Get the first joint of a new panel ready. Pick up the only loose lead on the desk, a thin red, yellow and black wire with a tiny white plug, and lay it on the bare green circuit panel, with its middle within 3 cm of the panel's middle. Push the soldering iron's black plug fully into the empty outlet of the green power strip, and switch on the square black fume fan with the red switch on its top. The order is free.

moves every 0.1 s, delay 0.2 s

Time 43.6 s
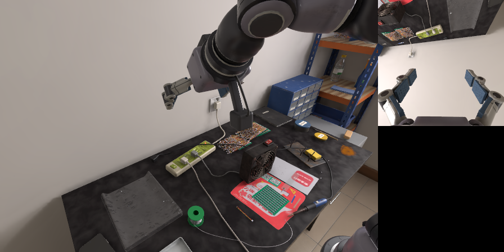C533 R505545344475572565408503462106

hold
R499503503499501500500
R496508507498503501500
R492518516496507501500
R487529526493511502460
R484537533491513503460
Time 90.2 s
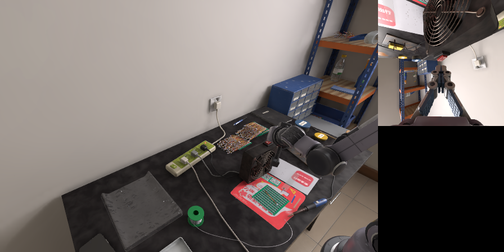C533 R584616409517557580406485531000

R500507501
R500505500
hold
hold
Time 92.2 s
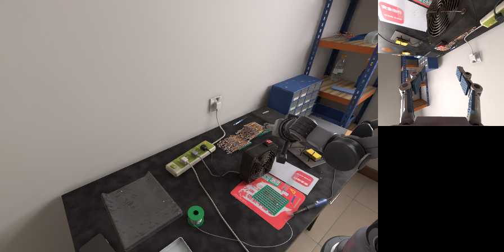C533 R581602397517557580406485531074

hold
hold
hold
hold
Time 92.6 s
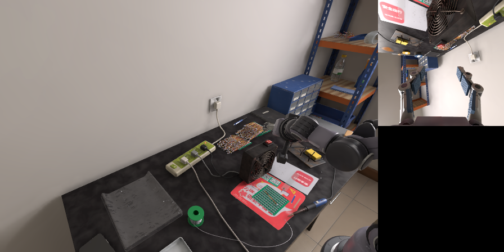C533 R581601397517557580406485531074

hold
hold
hold
hold
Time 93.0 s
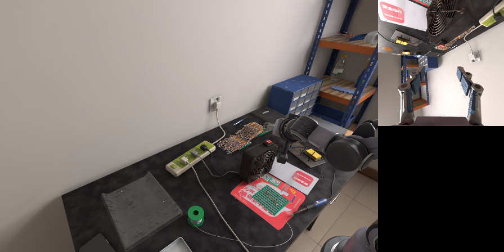C533 R581601397517557580406485531074

hold
hold
hold
hold
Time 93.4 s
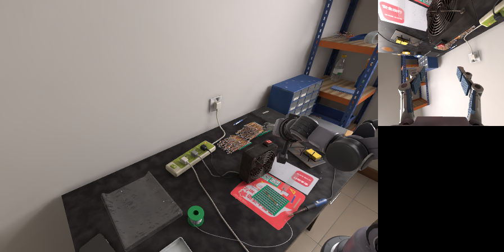C533 R581601397517557580406485531074

hold
hold
hold
hold
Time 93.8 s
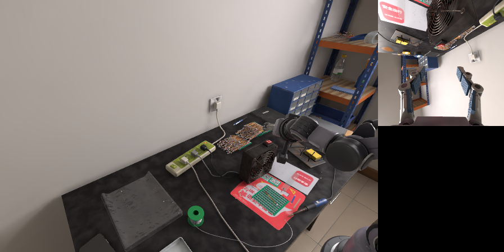C533 R581601397517557580406485531074

hold
hold
hold
hold
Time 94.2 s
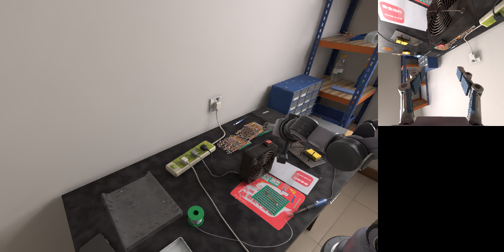C533 R581601397517557580406485531074

hold
hold
hold
hold
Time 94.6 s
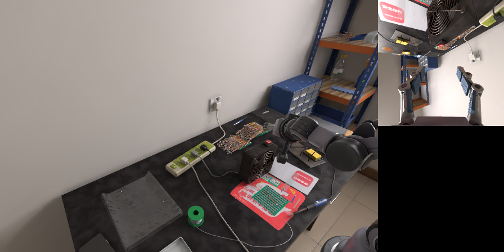C533 R581601397517557580406485531074

hold
hold
hold
hold
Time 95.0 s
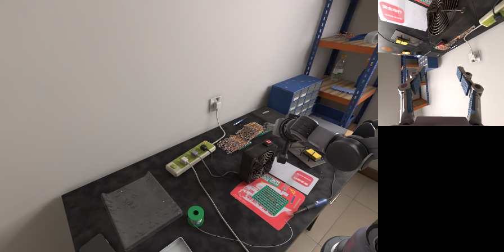C533 R581601397517557580406485531074

hold
hold
hold
hold
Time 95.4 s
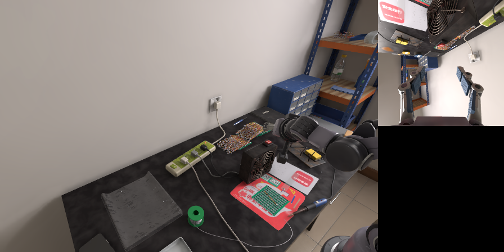C533 R581601397517557580406485531074

hold
hold
hold
hold
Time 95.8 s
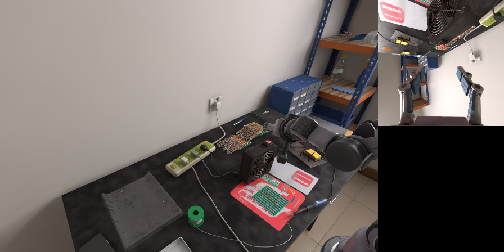C533 R581601397517557580406485531074

hold
hold
hold
hold
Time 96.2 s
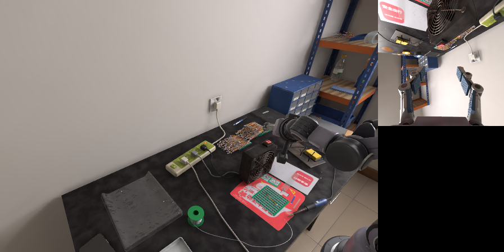C533 R581601397517557580406485531074

hold
hold
hold
hold
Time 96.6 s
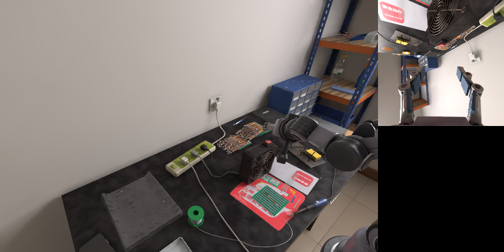C533 R581601397517557580406485531074

hold
hold
hold
hold
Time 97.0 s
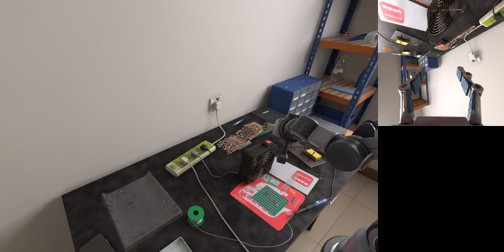C533 R581601397517557580406485531074

hold
hold
hold
hold
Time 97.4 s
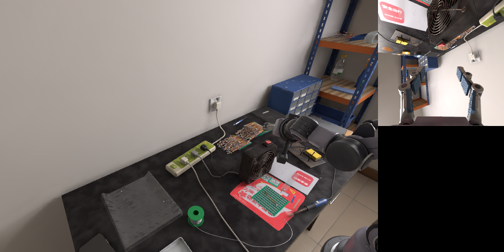C533 R581601397517557580406485531074

hold
hold
hold
hold
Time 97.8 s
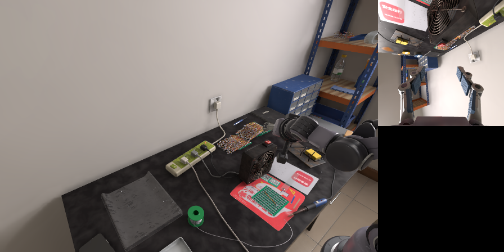C533 R581601397517557580406485531074

hold
hold
hold
hold
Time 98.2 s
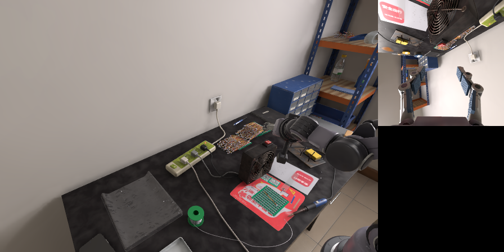C533 R581601397517557580406485531074

hold
hold
hold
hold
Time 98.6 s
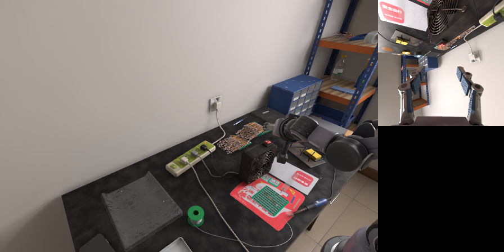C533 R581601397517557580406485531074

hold
hold
hold
hold
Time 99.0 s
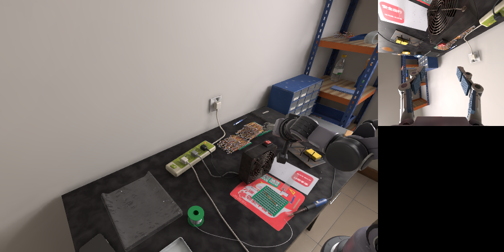C533 R581601397517557580406485531074

hold
hold
hold
hold
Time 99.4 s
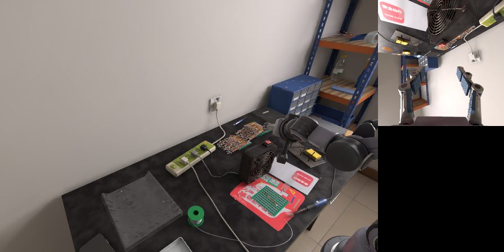C533 R581601397517557580406485531074

hold
hold
hold
hold
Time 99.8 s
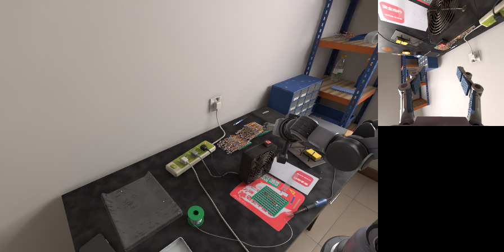C533 R581601397517557580406485531074

hold
hold
hold
hold
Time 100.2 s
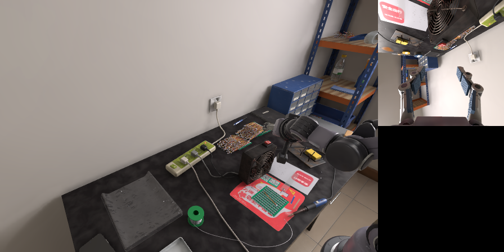C533 R581601397517557580406485531074

hold
hold
hold
hold
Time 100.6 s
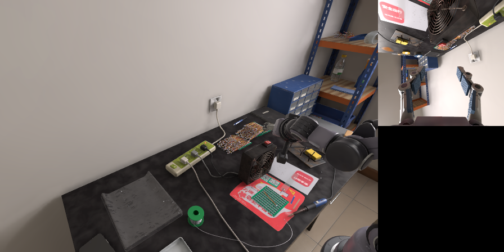C533 R581601397517557580406485531074

hold
hold
hold
hold
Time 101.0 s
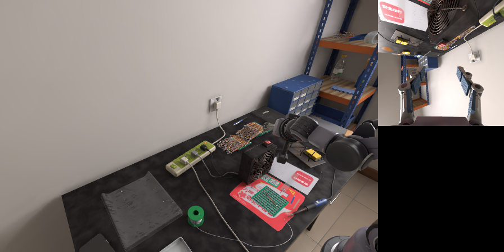C533 R581601397517557580406485531074

done
